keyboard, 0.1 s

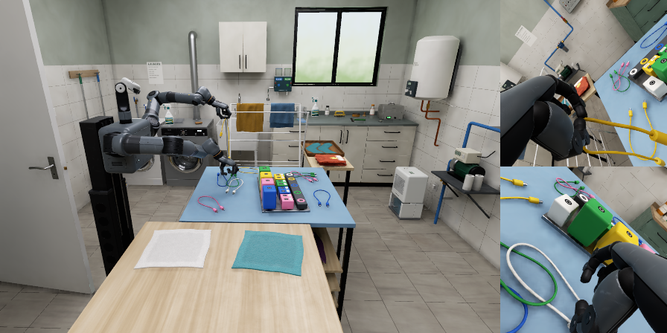R -125 645 1627, 0 100 1, 100 0 6, 13, tips 17 26 108, 26 67 109, 6 44 75, -13 40 67. L -167 362 1930, 20 97 14, -98 20 4, 0, tips 18 -49 106, 25 -62 108, 6 -45 63, -14 -42 56. Base. Camera 736, 0 34 94, 100 0 0

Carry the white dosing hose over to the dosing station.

R> a7 f4 w2 q5
